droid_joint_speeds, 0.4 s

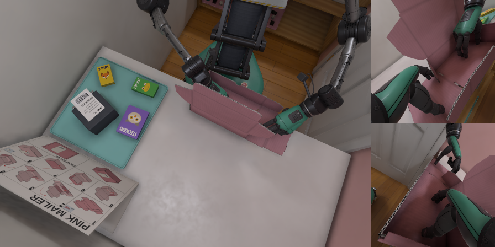R joints 46 32 -53 95 66 -64 -29, 482 -27 817, 2 0 -100, 30 95 0, 79, tips 15 -1 125, 23 94 126, 6 93 125, -10 40 66, -21 39 60. L joints 21 39 -16 98 69 -61 -22, 520 192 836, 2 -27 -96, -78 60 -18, 81, tips 14 1 125, 23 -95 125, 6 -94 125, -10 -40 66, -21 -39 59. Torso joints 258. Base. Camera 852 -42 1696, -27 -8 -96, -27 96 -1

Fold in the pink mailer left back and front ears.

[0.00, 0.00, 0.00, 0.00, 0.00, 0.00, 0.00, 0.13, 0.000, 0.000, 0.000, 0.000, 0.003, 0.000, 0.002, 0.006, -0.002, 0.000, 0.000, 0.000, 0.000, 0.000, 0.000, -0.13, -0.19, -0.19, 0.36, -0.68, 0.25, 0.41, 0.16, 0.000, 0.000, 0.000, 0.000, 0.000, 0.000, 0.000, 0.000, 0.000, 0.000, 0.000, 0.000, 0.000, 0.000, 0.000, 0.000, 0.000, 0.000, 0.000]
